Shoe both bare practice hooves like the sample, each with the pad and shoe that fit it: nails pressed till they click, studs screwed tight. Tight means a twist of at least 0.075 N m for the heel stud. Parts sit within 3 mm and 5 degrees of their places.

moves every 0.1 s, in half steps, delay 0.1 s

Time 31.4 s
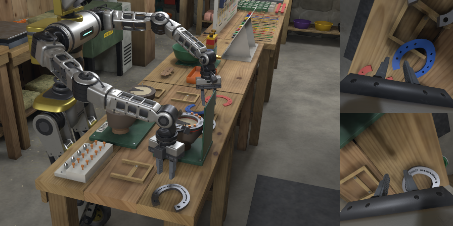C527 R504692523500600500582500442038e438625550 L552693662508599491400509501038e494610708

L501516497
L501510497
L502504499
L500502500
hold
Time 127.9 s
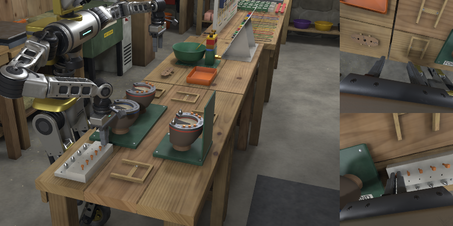C527 R448687565500600500469500405005e387614531 L491651736500600500466500406060e439612784

R500494500
R500482500
R500468500
R500458500
R502444504
R502426506
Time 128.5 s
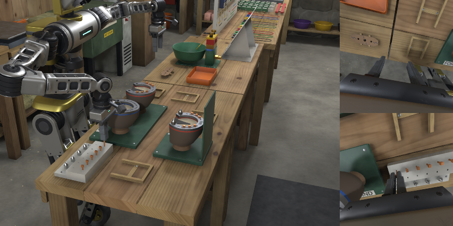C527 R448679565500600500469500405005e385612531 L491651736500600500467500406060e439612784

R508416518
R515418539e539482499 Le501500502
R522428558
R529440573
R531454583
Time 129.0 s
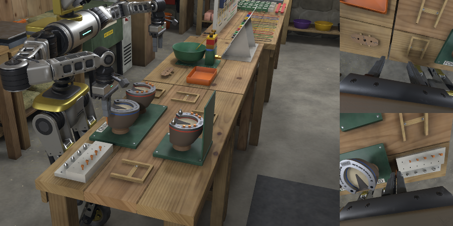C527 R451660573500600500469500405005e392609531 L491651736500600500467500406060e439612784

R533466588
R535476592e603484528
R536484591e604482540
R533492584
R527500573
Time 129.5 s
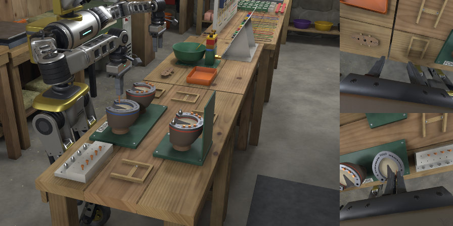C527 R461650600500600500469500405005e426604540 L491651736500600500466500406060e439612784

R521506560
R517512545
R513514531
R508516518
R504514509
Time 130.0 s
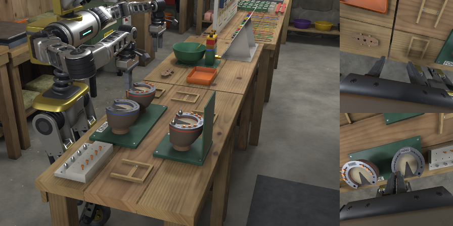C527 R466652612500600500469500405005e436605547 L491651736500600500466500406060e439612784

R501510502
R500506500
hold
hold
hold
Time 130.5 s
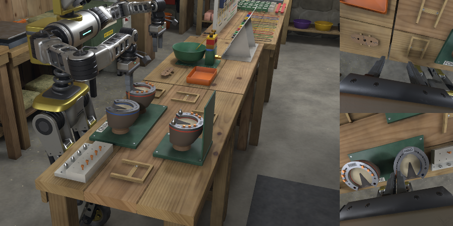C527 R466655614500600500469500405005e437606548 L491651736500600500467500406060e439612784

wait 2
R500504500
R502508499
R501512497
R499510498
R500508500
R501506502
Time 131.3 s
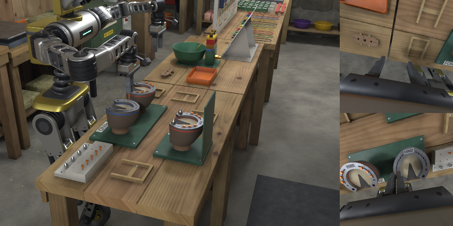C527 R466657613500600500469500405005e437607548 L491651736500600500467500406060e439612784

hold
hold
hold
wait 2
R500510500
R499522498
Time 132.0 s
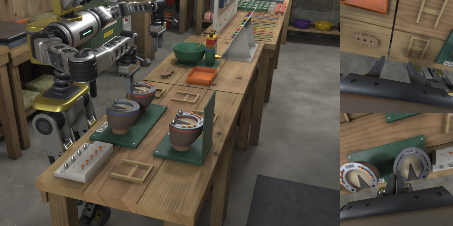C527 R467658614500600500469500405005e437608548 L491651736500600500467500406060e439612784

R499530498
R500532500
R500530500
R500522500
R500514500
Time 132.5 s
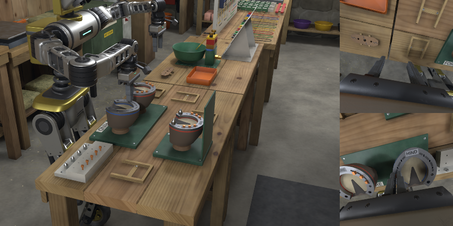C527 R466666613500600500469500405005e437612548 L491651736500600500466500406060e439612784

R500512500
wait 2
R500506500
R500500500
R500498500
R500494500
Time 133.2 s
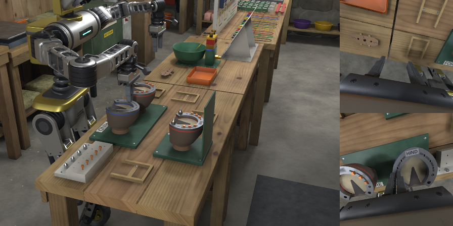C527 R466666613500600500469500405005e437612548 L491651736500600500467500406060e439612784

hold
hold
R500494500500500500512
hold
R500498500
hold
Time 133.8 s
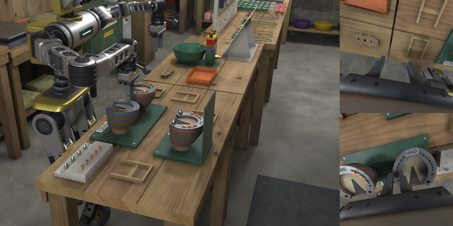C527 R467665613500600500469500405017e437612548 L491651736500600500466500406060e439612784

R500494500
R500484500
R496476491
R489472474
R481476450e452482464
R472486425
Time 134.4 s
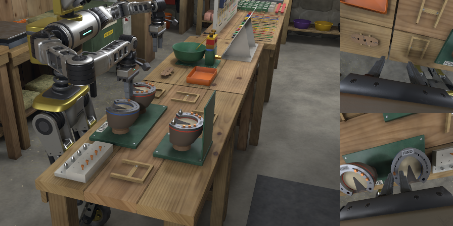C527 R465660611500600500469500405017e435609546 L491651736500600500466500406060e439612784

R466496410
R464504405
R463512403
R464520405
R465530408
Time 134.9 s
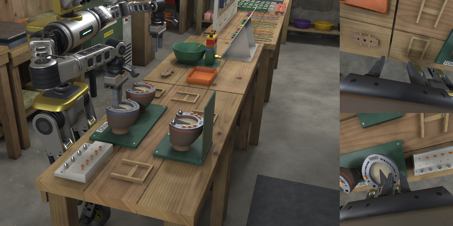C527 R456660587500600500469500405017e408609533 L491651736500600500467500406060e439611784

R466538410
R469546417
R473556427
R478562444
R486560462
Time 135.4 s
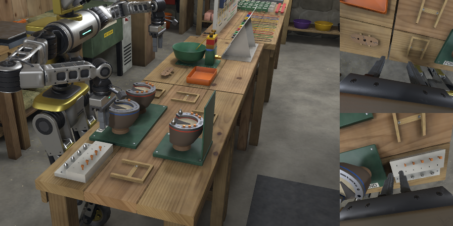C527 R447673561500600500469500405017e381610531 L491651736500600500467500406060e439611784

R493550479
R496540491
R498532496
R499524498
R500518500
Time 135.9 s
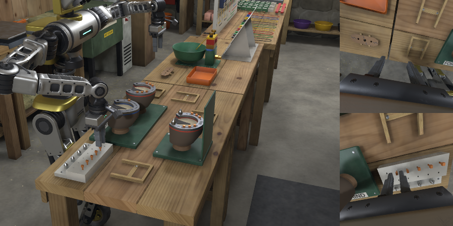C527 R445684557500600500469500405017e381611531 L491651736500600500467500406060e439611784

R501512502
R501506502
hold
hold
R500500500
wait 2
R500500500500500500483
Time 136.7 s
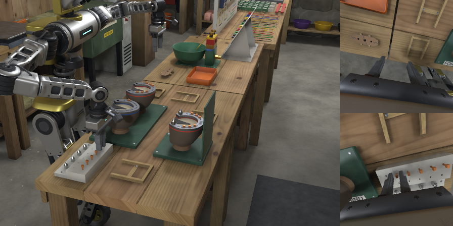C527 R445687557500600500469500405017e381612531 L491651736500600500466500406060e439611784

hold
hold
hold
R500492500
R500480500
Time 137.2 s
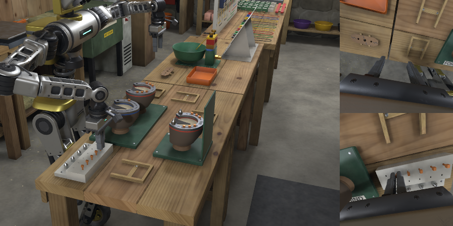C527 R445687557500600500469500405005e381612531 L491651736500600500466500406060e439611784

R500464500
R500452500
R502434504
R505416513
R514410529
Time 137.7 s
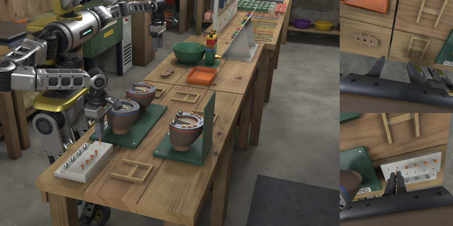C527 R446671558500600500469500405005e379609531 L491651736500600500467500406060e439611784

R526416552
R535430572e578490495 Le501500502
R540446585e597486502
R544460592e611486511
R547472595e615486521
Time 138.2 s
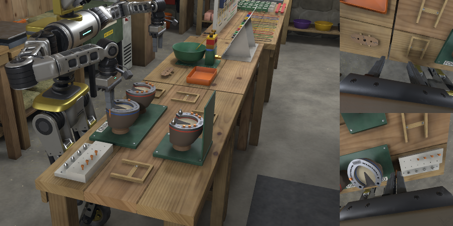C527 R455653578500600500469500405005e402607532 L491651736500600500466500406060e439612784

R548480597
R546490598
R543498590
R537506578
R530512561
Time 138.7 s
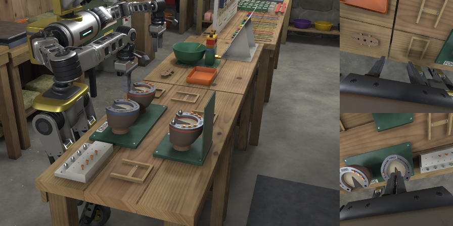C527 R467650604500600500469500405005e430604543 L491651736500600500466500406060e439612784

R521516543
R513518525
R507520510
R501518502
R500516500
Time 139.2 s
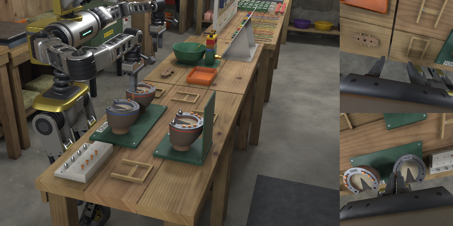C527 R471655610500600500469500405005e436607547 L491651736500600500466500406060e439612784

R500512500
R500510500
hold
R500502500
hold
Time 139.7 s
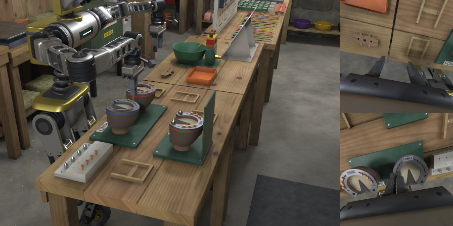C527 R471658610500600500469500405005e436608547 L491651736500600500467500406060e439612784

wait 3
R500510500
R500522500
R500530500
R500532500
R500530500
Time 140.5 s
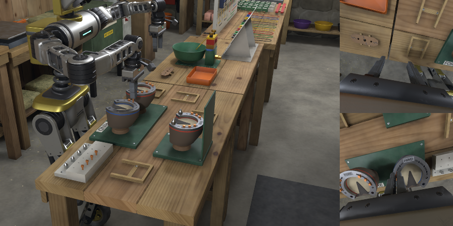C527 R471663610500600500469500405005e436611547 L491651736500600500467500406060e439612784

R500522500e501504502
R500514500
R500512500
hold
hold
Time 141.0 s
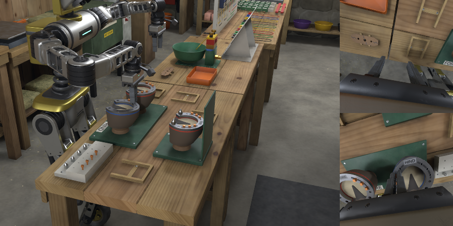C527 R471666610500600500469500405005e436611547 L490651736500600500466500406060e439612784

R501506502
R501500502
R501498502
R501496502
R503494501
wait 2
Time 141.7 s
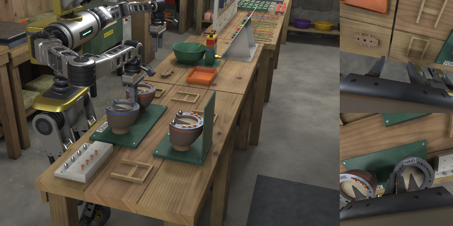C527 R471666610499600500469500405005e436611547 L491651736500600500467500406060e439612784

R501494502499500498512
hold
R500498500500500500500
hold
R499494498
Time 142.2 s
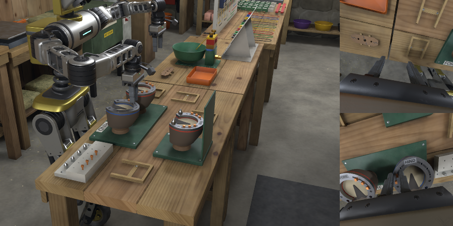C527 R471665610500600500469500405017e436611547 L491651736500600500466500406060e439612784

R500482500
R495474489
R486474471
R475480446
R465488422
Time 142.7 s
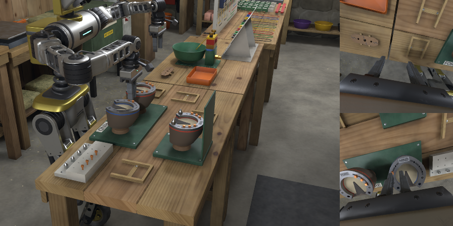C527 R468659604500600500469500405017e430608542 L491651736500600500466500406060e439612784

R456500408
R455508404
R455516404
R455522404
R457528405
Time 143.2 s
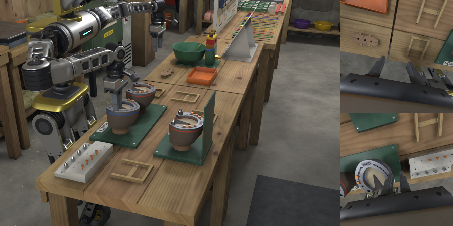C527 R455662577500600500469500405017e400610531 L491651736500600500467500406060e439612784

R458534407
R459542413
R461550419
R468554431
R476556449
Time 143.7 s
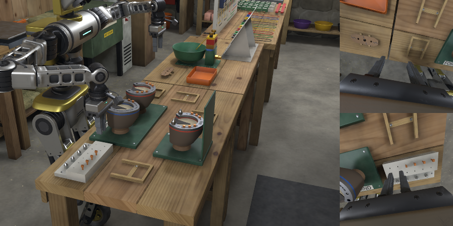C527 R445674554500600500469500405017e377610532 L491651736500600500467500406060e439612784

R487552469
R493544483
R498534494
R500526500
R500518500
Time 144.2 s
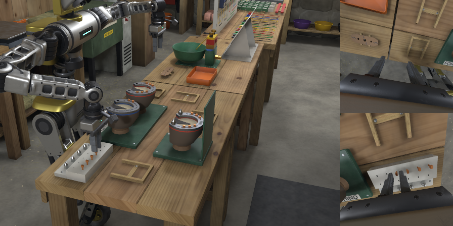C527 R443686550500600500469500405017e376610532 L491651736500600500466500406060e439612784

R500512500
R500506500
hold
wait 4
R500500500500500500483
hold
